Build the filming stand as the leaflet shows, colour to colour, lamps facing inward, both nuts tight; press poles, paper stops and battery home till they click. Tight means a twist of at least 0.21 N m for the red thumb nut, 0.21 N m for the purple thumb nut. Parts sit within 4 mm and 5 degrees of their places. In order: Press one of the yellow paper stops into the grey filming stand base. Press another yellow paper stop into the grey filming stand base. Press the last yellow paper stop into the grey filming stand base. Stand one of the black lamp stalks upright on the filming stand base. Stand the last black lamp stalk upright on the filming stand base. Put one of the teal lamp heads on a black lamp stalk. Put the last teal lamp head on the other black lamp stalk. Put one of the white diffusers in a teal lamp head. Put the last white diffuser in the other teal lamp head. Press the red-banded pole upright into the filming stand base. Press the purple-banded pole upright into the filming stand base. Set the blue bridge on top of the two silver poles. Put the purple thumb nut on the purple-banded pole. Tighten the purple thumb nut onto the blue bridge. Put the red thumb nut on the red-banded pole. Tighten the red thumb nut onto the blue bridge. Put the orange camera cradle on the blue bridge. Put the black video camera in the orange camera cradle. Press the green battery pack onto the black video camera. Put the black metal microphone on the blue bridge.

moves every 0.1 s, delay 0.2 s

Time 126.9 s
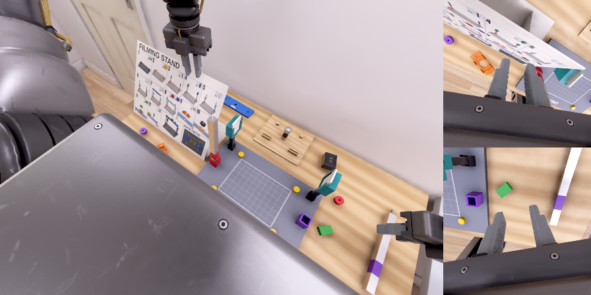C559 R601622261492599511591512461034e647530214 L480591370500600501594500466022e421510358

R526548481494514496500e506533493
R519543485496510497500e504538493
R514538488497507498500e503533494
R509528492499504498500
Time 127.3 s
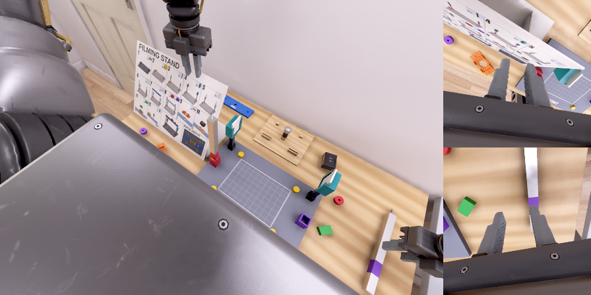C559 R611639253498600503583504444034e649539212 L480592370500600501594500466022e421510358

R505518496500503499500
R502508499500501499500
hold
hold
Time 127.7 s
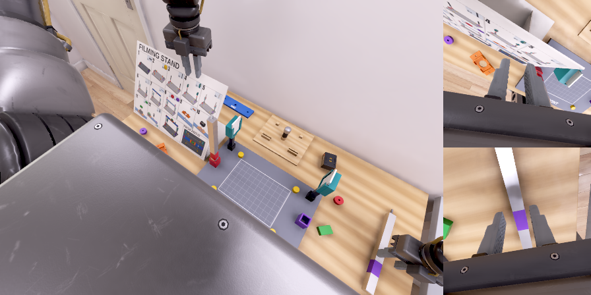C559 R616652250500600500578500438034e650550210 L480592370500600501594500466022e421510358

hold
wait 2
R499500500
R499500501
hold
